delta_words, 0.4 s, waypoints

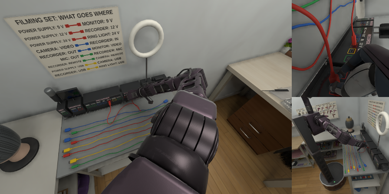R -105 639 496, -25 77 58, -92 -1 -38, 0, tips 13 30 104, 14 48 105, 6 37 53, -9 36 47, -18 35 43. Base. Head -59 52. Camera 697, 0 79 61, 100 0 0

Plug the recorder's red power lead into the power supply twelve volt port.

R left 1 up 1 tipaway 0 open 9t501494500i499507500m500500501r500500500l500500501 B500500500
